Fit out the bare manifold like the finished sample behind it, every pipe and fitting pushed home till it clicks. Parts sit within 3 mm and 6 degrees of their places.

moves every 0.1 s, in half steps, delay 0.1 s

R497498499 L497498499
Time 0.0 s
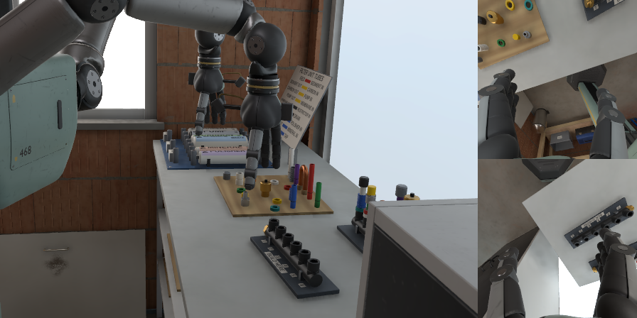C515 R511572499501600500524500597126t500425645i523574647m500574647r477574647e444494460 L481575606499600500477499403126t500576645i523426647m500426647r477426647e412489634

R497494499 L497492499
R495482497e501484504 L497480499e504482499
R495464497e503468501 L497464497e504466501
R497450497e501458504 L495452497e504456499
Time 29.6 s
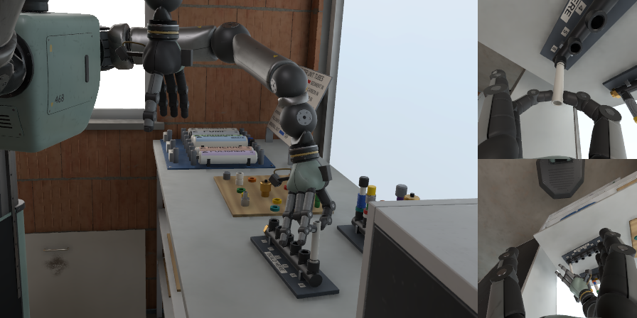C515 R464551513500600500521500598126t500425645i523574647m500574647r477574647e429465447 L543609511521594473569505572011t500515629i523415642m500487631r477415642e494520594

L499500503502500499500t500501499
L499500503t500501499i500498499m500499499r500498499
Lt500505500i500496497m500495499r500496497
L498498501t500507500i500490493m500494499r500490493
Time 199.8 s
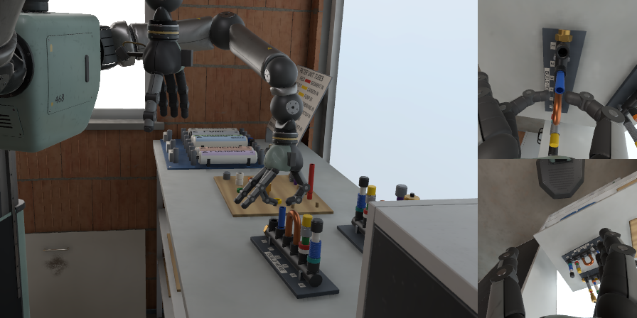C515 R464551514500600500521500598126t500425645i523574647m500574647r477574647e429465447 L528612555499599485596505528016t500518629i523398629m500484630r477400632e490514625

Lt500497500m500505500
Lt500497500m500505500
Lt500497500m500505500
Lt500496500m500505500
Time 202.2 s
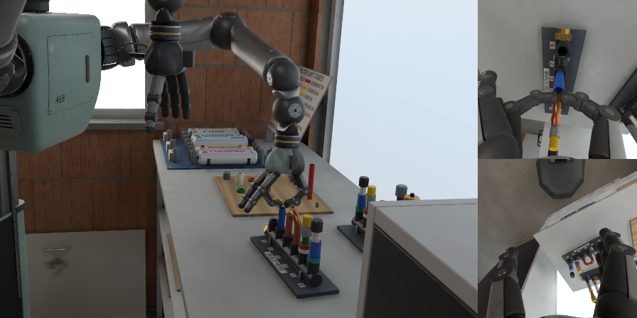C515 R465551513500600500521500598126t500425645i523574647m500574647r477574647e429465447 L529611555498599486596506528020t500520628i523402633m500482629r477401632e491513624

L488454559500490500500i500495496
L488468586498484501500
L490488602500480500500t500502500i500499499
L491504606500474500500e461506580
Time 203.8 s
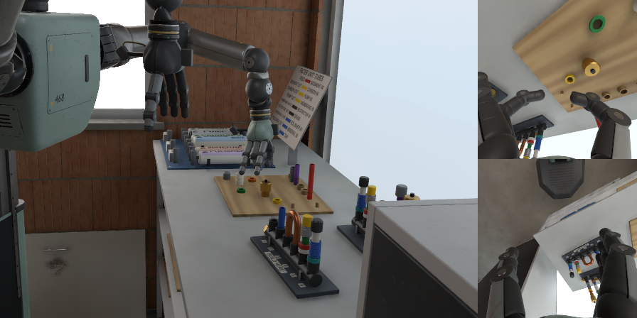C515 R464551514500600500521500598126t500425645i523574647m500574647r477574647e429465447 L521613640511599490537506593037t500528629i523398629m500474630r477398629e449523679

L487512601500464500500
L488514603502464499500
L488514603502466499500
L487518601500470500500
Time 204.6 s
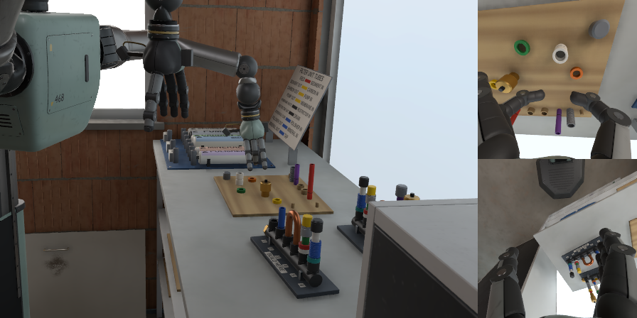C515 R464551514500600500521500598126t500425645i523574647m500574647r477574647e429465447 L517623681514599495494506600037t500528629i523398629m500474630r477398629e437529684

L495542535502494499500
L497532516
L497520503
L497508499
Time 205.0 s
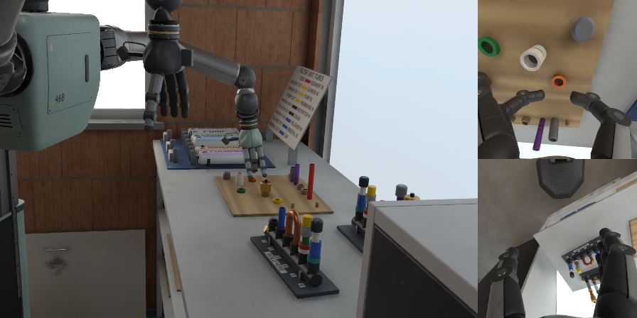C515 R464551514500600500521500598126t500425645i523574647m500574647r477574647e429465447 L516632689513599496489505599037t500528629i523398629m500474630r477398629e438530684

hold
hold
L497498499500498500500
hold
hold
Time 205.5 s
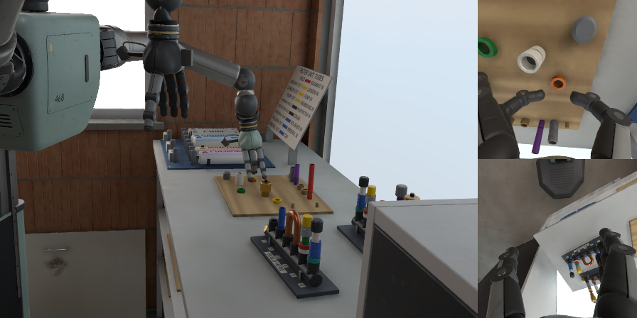C515 R464551514500600500521500598126t500425645i523574647m500574647r477574647e429465447 L516632689514599496489505599037t500528629i523398629m500474630r477398629e439530684

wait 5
L497496497
hold
hold
hold
L497508497
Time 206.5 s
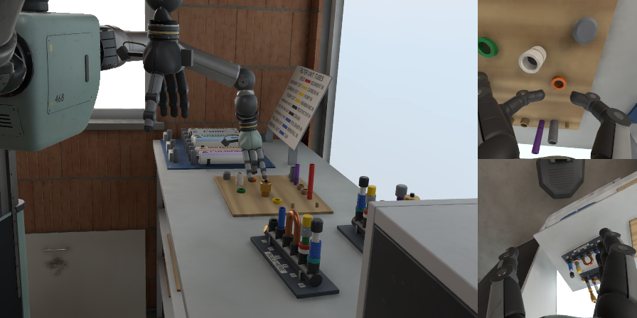C515 R464551514500600500521500598126t500425645i523574647m500574647r477574647e429465447 L516632688514599496488505599037t500528629i523398629m500474630r477398629e438530684

L497518497501500497500
L497526497
L497530497
L499524496
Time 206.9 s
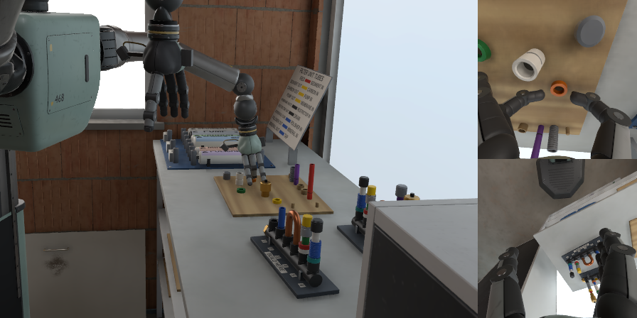C515 R464551514500600500521500598126t500425645i523574647m500574647r477574647e429465447 L516638688514599497488505599037t500528629i523398629m500474630r477398629e440531683

L499514496
L497504499
hold
hold
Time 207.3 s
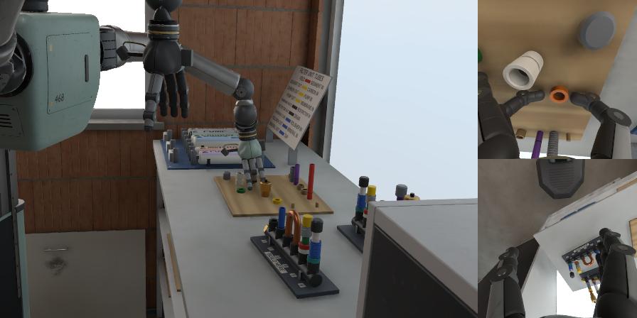C515 R464551514500600500521500598126t500425645i523574647m500574647r477574647e429465447 L516640688515599497489505599036t500528628i523398629m500474630r477398629e441531683

hold
Lt500500501
Lt500501502
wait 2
Lt500497501m500503500
Lt500495500m500505500
L497502497
Lm500505500
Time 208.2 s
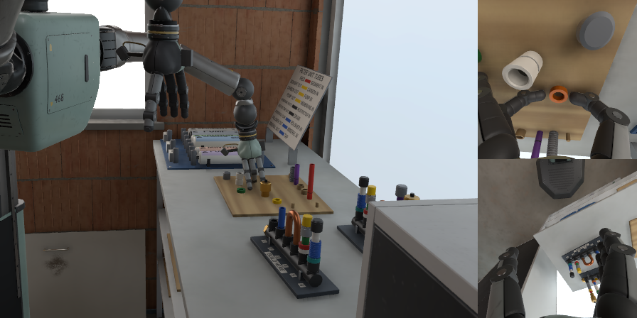C515 R464551514500600500521500598126t500425645i523574647m500574647r477574647e429465447 L516640688515599497488505599031t500525628i523398629m500477630r477398629e441531683

Lt500498501m500505500
Lt500498501m500505500
Lt500502501m500501500
Lt500500499i500502501m500503498r500501501
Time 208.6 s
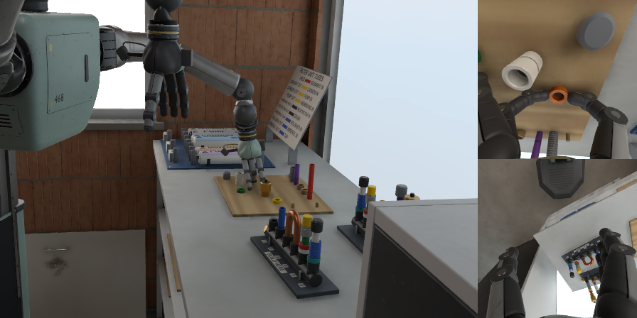C515 R464551514500600500521500598126t500425645i523574647m500574647r477574647e429465447 L516640688515599497488504599025t500524628i523398629m500481631r477398629e441531683

Lt500497498i500506505m500507496r500505505
Lt500495498i500506505m500509495r500506505
L497492497t500495499i500506505m500507497r500506505
L497476497t500494499i500506505m500508497r500506505
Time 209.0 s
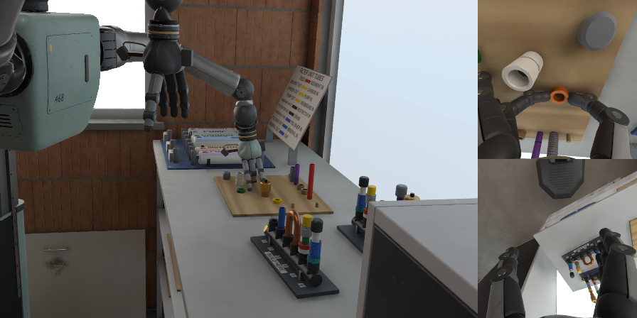C515 R464551514500600500521500598126t500425645i523574647m500574647r477574647e429465447 L516640688514599497489505599023t500523627i523402633m500483629r477403634e440531683

L498452494t500494499i500506505r500507505
L497426484500502500500t500496499i500507505m500506498r500507505
L501412464500506500500t500498500i500507504m500504499
L502416442500510500500t500497500i500505503m500505499r500504503
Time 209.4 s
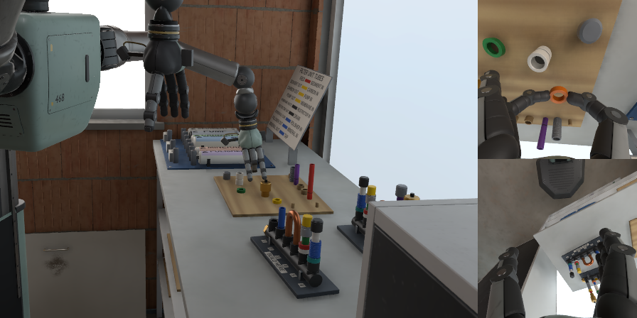C515 R464551514500600500521500598126t500425645i523574647m500574647r477574647e429465447 L516626684515599496491505599023t500523628i523411639m500482630r477410639e436530685

L506430422500516500500t500496499i500505503m500506498r500504502
L508448409500520500500t500495498i500506504m500508497r500502501
L509464400500522500500m500509496
L508478398500524500500t500497499i500503502m500505498r500503501
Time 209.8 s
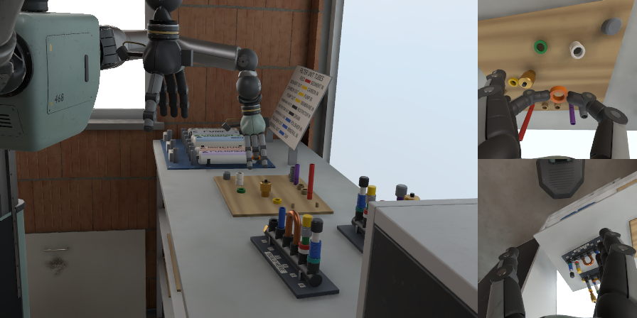C515 R464551514500600500521500598126t500425645i523574647m500574647r477574647e429465447 L518614665515599495505505600023t500523628i523417643m500483630r477414641e437528684

L507484394500528500500i500499499m500504498r500502501
Re503500501 L506486391498530501500i500497498e549482477
L508488390498530501500r500501500
L509486394500530500500i500499499r500501500
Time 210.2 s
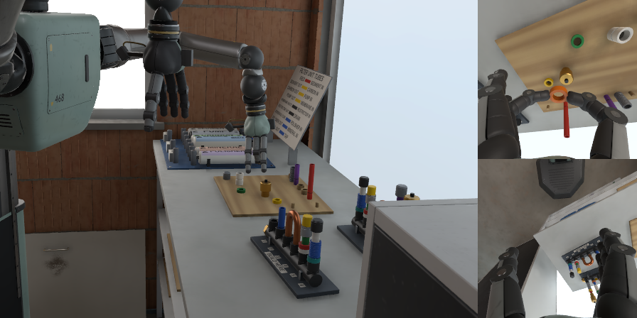C515 R464551514500600500521500598126t500425645i523574647m500574647r477574647e429465447 L520611645513599492523505597023t500523629i523416643m500482631r477416642e444526681

L507488392500530500500
L507488394500530500500
L508488392500532500500
L508486392498532501500e563480450
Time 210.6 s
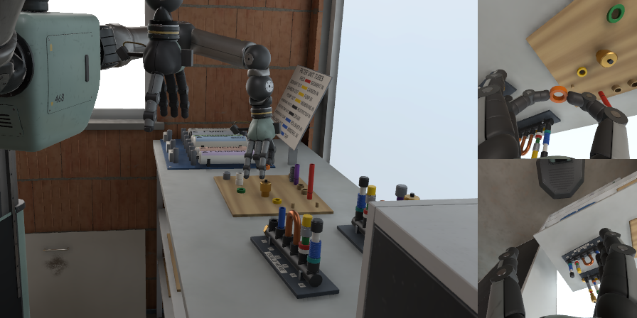C515 R464551514500600500521500598126t500425645i523574647m500574647r477574647e429465447 L522609619510599489548504588023t500523629i523416642m500482631r477417642e460522672

L507486394498532501500
L507486394499532498500
L508488390499530498500
L508488392500528500500
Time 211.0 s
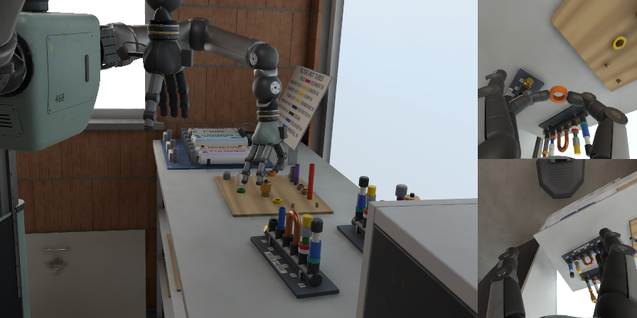C515 R464551514500600500521500598126t500425645i523574647m500574647r477574647e429465447 L525607596508599487567505574023t500523629i523416642m500482631r477417642e472518660

L508488392500526500500e556482422
L507488392500526500500
L505488395499524498500
L505490399497518499500
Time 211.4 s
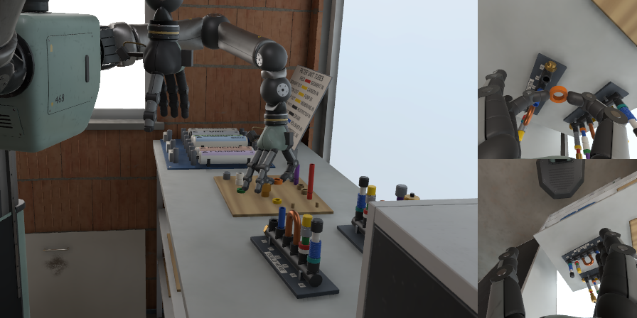C515 R464551514500600500521500598126t500425645i523574647m500574647r477574647e429465447 L527605573505599486580504560023t500523629i523416642m500482631r477417642e484515643

L505496412498514501500
L504500429500512500500
L503504451499508498500
L499508473
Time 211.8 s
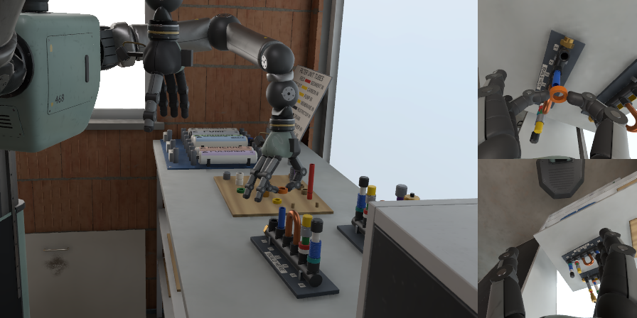C515 R464551513500600500521500598126t500425645i523574647m500574647r477574647e429465447 L528605557504599485585505552023t500523629i523416642m500482631r477417642e489516630

L498508488
L499502496500500500500
hold
L498498501
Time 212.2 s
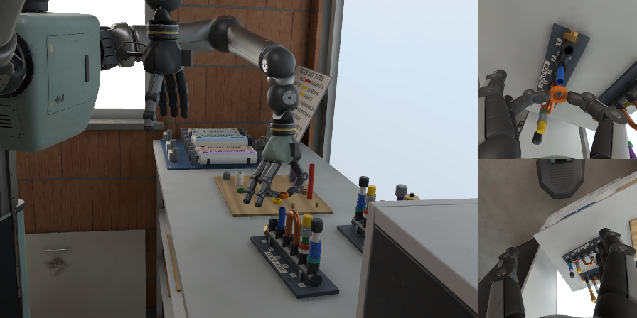C515 R464551514500600500521500598126t500425645i523574647m500574647r477574647e429465447 L528606555504599485585505552023t500523629i523416642m500482631r477417642e490516628

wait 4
L498498501
hold
hold
L498500501
hold
hold
